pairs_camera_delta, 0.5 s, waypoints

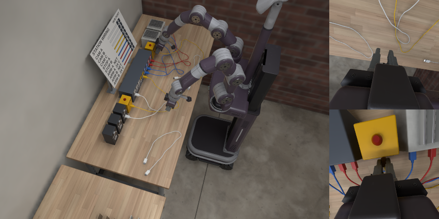R -52 -437 2021, -33 41 85, 29 -82 50, 13. L 25 -15 1620, -21 46 86, 29 -81 51, 24. Base. Camera 1551, 0 -53 -85

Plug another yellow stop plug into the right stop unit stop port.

R: position x=-1 y=+2 z=+2 rotation rx=+0.3 ry=-1.1 rz=+0.8 grip=-13 | L: position x=+0 y=+0 z=+0 rotation rx=-0.2 ry=-0.1 rz=+0.0 | base forward=+0 left=+1 turn_left=+0.0
